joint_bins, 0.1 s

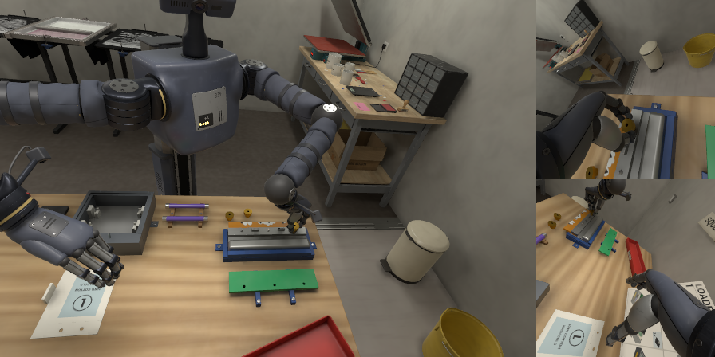R joints 81 116 -77 118 118 -62 -39, 330 -461 196, 0 0 -100, 80 60 0, 96, tips 15 -12 123, 21 106 124, 4 106 125, -13 107 122, -28 104 102. L joints 87 2 -102 81 82 -114 170, 486 25 67, 0 0 -100, 0 -100 0, 20, tips 15 -29 124, 24 -63 125, 6 -65 125, -10 -43 56, -22 -42 51. Torso joints 711. Base. Camera 733 -495 670, -46 64 -61, 74 66 13

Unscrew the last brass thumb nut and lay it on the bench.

128 128 128 128 128 128 128 255 128 128 128 128 128 128 128 128 128 128 128 128 128 128 128 128 128 128 128 128 128 128 66 128 130 128 128 127 128 128 127 128 128 128 128 128 128 128 128 128 128 128
